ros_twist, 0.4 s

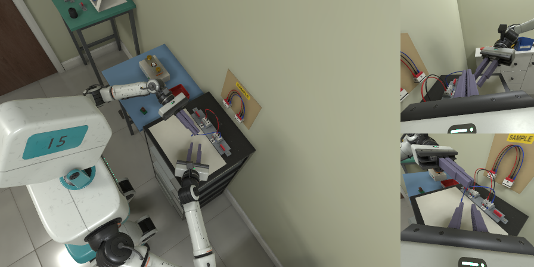R 489 -30 73, 60 68 -43, 74 -67 -1, 24. L 511 8 134, 18 -96 -23, -98 -18 0, 3. Base. Camera 191 -350 1128, 30 31 -90, 83 -56 8

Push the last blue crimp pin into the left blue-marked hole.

right_twist: {linear: {x: -0.002, y: 0.060, z: -0.016}, angular: {x: 0.27, y: 0.09, z: 0.02}}
right_gripper: {position: 0.024}
left_twist: {linear: {x: 0.000, y: 0.000, z: 0.000}, angular: {x: 0.00, y: 0.00, z: 0.00}}
left_gripper: {position: 0.006}
cmd_vel: {linear: {x: 0.000, y: 0.000}, angular: {z: 0.000}}
